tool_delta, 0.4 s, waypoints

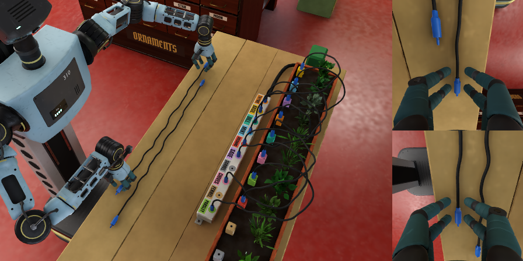R -272 1179 630, 1 100 1, 89 0 -45, 22, tips 19 -19 131, 19 19 131, -19 19 131, -19 -20 131. L 33 1178 1233, 0 100 -1, -90 0 45, 23, tips 19 20 131, 19 -19 131, -19 -20 131, -19 20 131. Base. Camera 1202, 0 81 59, 100 0 0

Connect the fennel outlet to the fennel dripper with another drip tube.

R500500512500500500499i500500500m500500500r500500500 L500500512500500500500t500500500i500500500m500499500r500500500 B500500500
